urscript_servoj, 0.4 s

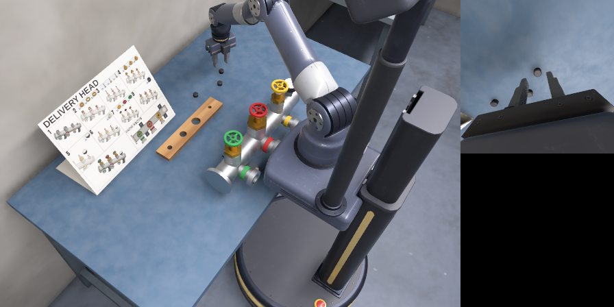R joints 21 69 55 0 56 0, 612 -216 855, 0 -1 -100, -36 -93 1, 40. Torso joints 578. Base. Camera -166 812 2026, 33 -48 -81, -81 -59 2
servoj([0.3712, 1.2066, 0.9538, -0.0085, 0.9806, 0.0001])
rq_move(163)
set_torso([0.578])
set_base([0.000, 0.000, 0.0000])

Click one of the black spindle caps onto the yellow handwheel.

servoj([0.3735, 1.2433, 0.9474, -0.0088, 0.9503, -0.0018])
